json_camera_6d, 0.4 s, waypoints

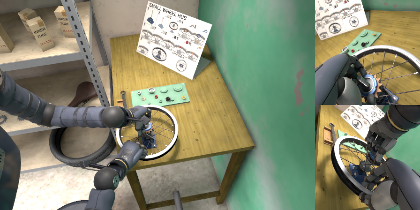R -89 188 914, 19 34 92, 34 -90 27, 9, tips 15 33 124, 21 57 126, 5 58 125, -12 59 122, -28 54 109. L -42 87 968, 28 65 71, -32 76 -57, 26, tips 17 -16 107, 17 -70 108, 6 -43 74, -10 -40 66, -22 -39 60. Base. Camera 897, -6 -63 -77
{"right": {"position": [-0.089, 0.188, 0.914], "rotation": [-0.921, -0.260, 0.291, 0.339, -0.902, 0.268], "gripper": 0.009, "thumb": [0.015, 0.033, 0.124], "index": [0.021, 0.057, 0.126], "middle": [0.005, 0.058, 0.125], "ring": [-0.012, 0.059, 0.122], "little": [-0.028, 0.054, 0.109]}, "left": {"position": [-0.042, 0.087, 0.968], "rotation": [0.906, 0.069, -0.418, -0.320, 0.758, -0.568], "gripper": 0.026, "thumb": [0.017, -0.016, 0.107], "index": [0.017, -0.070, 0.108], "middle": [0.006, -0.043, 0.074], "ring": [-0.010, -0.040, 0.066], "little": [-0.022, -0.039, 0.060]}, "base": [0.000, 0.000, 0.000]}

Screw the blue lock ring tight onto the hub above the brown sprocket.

{"right": {"position": [-0.089, 0.188, 0.915], "rotation": [-0.920, -0.262, 0.292, 0.342, -0.900, 0.269], "gripper": 0.000, "thumb": [0.016, 0.054, 0.116], "index": [0.020, 0.045, 0.122], "middle": [0.004, 0.052, 0.122], "ring": [-0.012, 0.055, 0.120], "little": [-0.028, 0.054, 0.109]}, "left": {"position": [-0.042, 0.089, 0.967], "rotation": [0.306, 0.556, -0.773, -0.939, 0.310, -0.149], "gripper": 0.008, "thumb": [0.017, -0.035, 0.102], "index": [0.019, -0.056, 0.102], "middle": [0.006, -0.043, 0.071], "ring": [-0.010, -0.040, 0.063], "little": [-0.021, -0.040, 0.058]}, "base": [0.000, 0.000, 0.000]}
